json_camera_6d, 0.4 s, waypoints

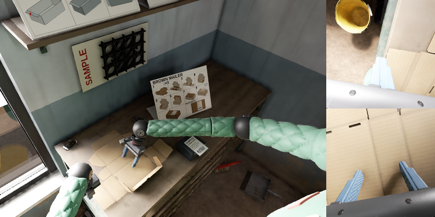R -183 277 1148, -36 84 40, -71 -53 47, 72. L -337 403 981, -7 71 70, 71 -45 53, 0. Base. Camera 1026, 7 -72 -69
{"right": {"position": [-0.183, 0.277, 1.148], "rotation": [-0.609, 0.110, -0.786, -0.706, -0.527, 0.473], "gripper": 0.072}, "left": {"position": [-0.337, 0.403, 0.981], "rotation": [-0.698, -0.537, 0.474, 0.713, -0.455, 0.534], "gripper": 0.000}, "base": [0.000, 0.000, 0.000]}

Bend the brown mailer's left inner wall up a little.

{"right": {"position": [-0.183, 0.286, 1.155], "rotation": [-0.613, 0.110, -0.782, -0.702, -0.529, 0.476], "gripper": 0.071}, "left": {"position": [-0.338, 0.415, 0.998], "rotation": [-0.701, -0.535, 0.471, 0.709, -0.455, 0.538], "gripper": 0.000}, "base": [0.000, 0.000, 0.000]}
